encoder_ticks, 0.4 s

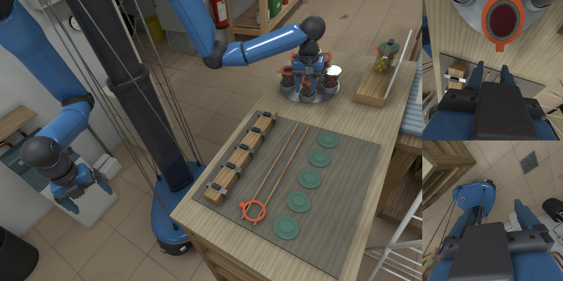R joints 17 -16 128 0 -112 -17, 315 -287 135, 0 0 -100, 0 -100 0, 94. L joints 49 9 98 0 -107 75, 347 525 115, 0 0 -100, 83 56 0, 40. Torso joints 830. Base. Camera 871 -74 719, -65 23 -73, 51 84 -19
2242,1867,3499,2048,779,1854,94,2607,2151,3160,2047,831,2903,40,830,0,0,2048

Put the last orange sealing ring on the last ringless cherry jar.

2242,1867,3499,2048,779,1855,94,2478,2097,3207,2049,838,2833,40,830,0,0,2048
